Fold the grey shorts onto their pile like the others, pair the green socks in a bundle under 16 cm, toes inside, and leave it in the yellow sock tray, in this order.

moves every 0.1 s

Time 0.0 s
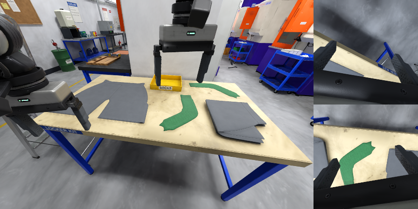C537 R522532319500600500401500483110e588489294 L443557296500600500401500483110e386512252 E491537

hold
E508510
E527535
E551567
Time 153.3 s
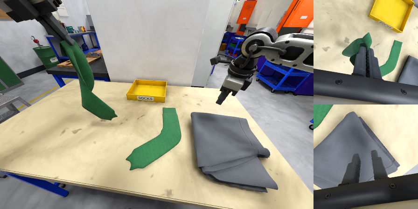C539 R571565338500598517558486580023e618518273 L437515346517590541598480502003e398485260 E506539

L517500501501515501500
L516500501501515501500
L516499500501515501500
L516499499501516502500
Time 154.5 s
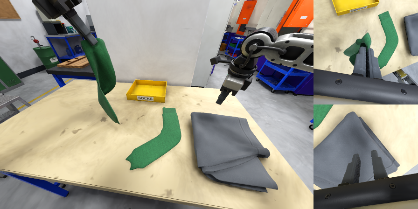C539 R571565338500598518558486580023e618518273 L456514345534590527579488440003e403485270 E506539

L513500496501515501500
L512499495501515502500
L512499494501515502500e503503508
L511499493501515501500
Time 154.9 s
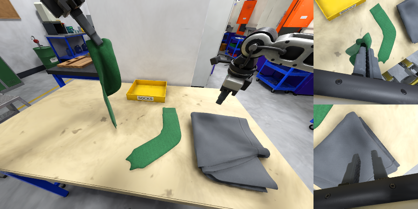C539 R571565338500598518558486580023e618518274 L462514342538590520562492422003e405486273 E506539

R500500500 L510500493501515501500
L510499493501515502500
L511499492501516502500
L510500491501516502500
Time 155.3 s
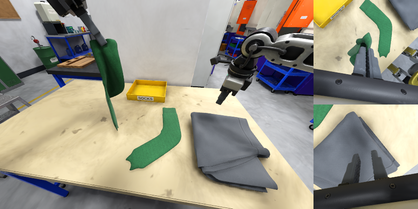C539 R571565338500598517558486580023e618518273 L467514339539591512542494410003e407486275 E506539

L508499490501515501500
L508499489501515501500
L508499489501515502500
L508500489501515502500
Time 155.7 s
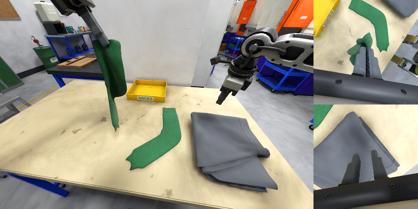C539 R571565338500598517558486580023e618518273 L470513335539592505521497402003e408486277 E506539

L507499488501516501500
L506499487501516501500
L506499486501515502500
L505499485501515502500
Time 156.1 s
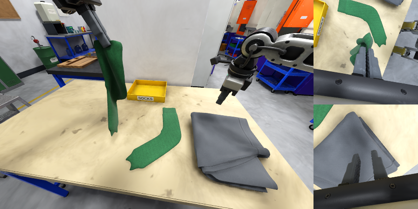C539 R571565338500598518558486580023e618518273 L473513329537593498498498400003e409486278 E506539

L504499485501515502500
L503499485501514501500
L503499487501512501500e500502502
L502499490500509501500
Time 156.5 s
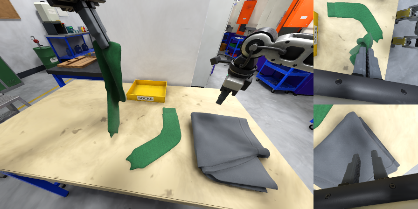C539 R571565338500598518558486580023e618518273 L475512323534594492477500403003e409486278 E506539

L501500493500507501500
L501500496
hold
hold
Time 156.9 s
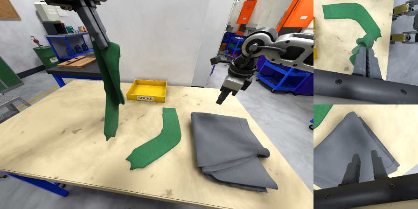C539 R571565338500598518558486580023e618518273 L475512321533594490471500404003e410486278 E506539

L500500500
hold
hold
hold
